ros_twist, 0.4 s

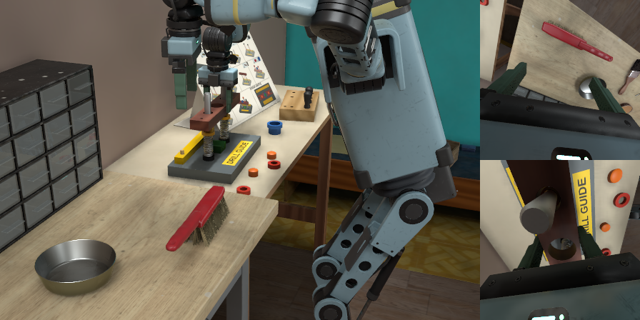R 428 -165 171, 0 1 -100, -98 20 0, 57. L 408 438 404, 0 0 -100, 0 100 0, 110. Base. Camera 181 1633 786, 9 -91 -40, -100 -10 0

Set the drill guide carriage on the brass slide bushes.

right_twist: {linear: {x: 0.008, y: 0.001, z: -0.002}, angular: {x: 0.01, y: -0.01, z: 0.02}}
right_gripper: {position: 0.047}
left_twist: {linear: {x: 0.000, y: 0.000, z: 0.000}, angular: {x: 0.00, y: 0.00, z: 0.00}}
left_gripper: {position: 0.110}
cmd_vel: {linear: {x: 0.000, y: 0.000}, angular: {z: 0.000}}
